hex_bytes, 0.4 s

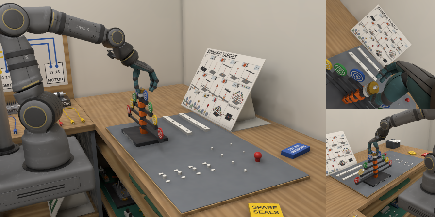R -75 296 1221, 1 100 -1, 91 0 40, 35, tips 8 14 104, 20 62 105, 5 61 105. Base. Camera 487, -1 29 96, 100 4 0

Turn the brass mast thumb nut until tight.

88F7038008008008009D180E809800800800800800800800800800800
